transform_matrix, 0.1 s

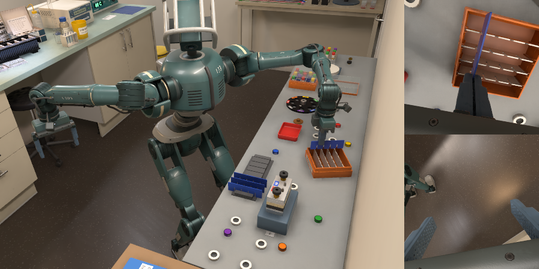R 57 -590 192, 0 0 -100, 0 -100 0, 110. L 506 254 92, -1 0 -100, 81 -58 -1, 1. Base. Camera 1226 -757 915, -70 46 -55, 57 82 -5
right matrix: 1.000 0.000 0.000 0.057 0.000 -1.000 -0.001 -0.590 0.000 0.001 -1.000 0.192; gripper: 0.110
left matrix: 0.584 0.812 -0.009 0.506 0.812 -0.584 0.003 0.254 -0.003 -0.009 -1.000 0.092; gripper: 0.001
base: 0.000 0.000 0.000

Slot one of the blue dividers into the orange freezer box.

left matrix: 0.577 0.817 0.001 0.506 0.817 -0.577 -0.005 0.254 -0.003 0.004 -1.000 0.088; gripper: 0.000
